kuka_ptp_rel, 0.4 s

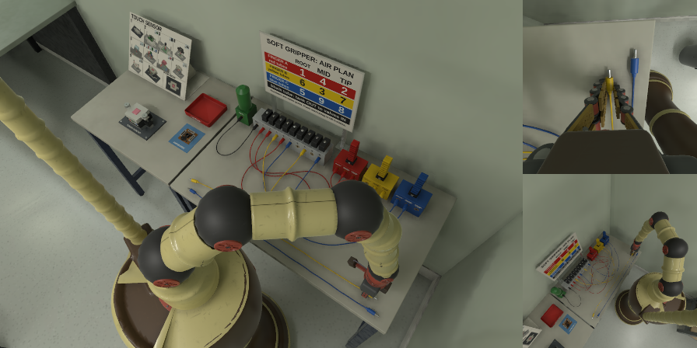R joints 31 44 41 81 -1 13 42, 482 -269 863, 0 0 -100, -95 -31 0, 12. Torso joints 467. Base. Camera 109 -364 2135, 24 47 -85, 81 -57 -9

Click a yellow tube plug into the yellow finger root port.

PTP_REL {A1 -4.15, A2 -5.18, A3 -0.89, A4 3.28, A5 0.23, A6 2.68, A7 -6.70}
GRIP(0.2)
